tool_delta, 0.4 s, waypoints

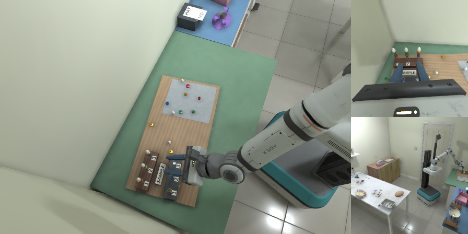R -57 758 154, -83 53 14, 17 0 99, 35. Camera 900, -4 92 39, 100 5 0

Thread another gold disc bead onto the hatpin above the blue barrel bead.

R517624576499500500499
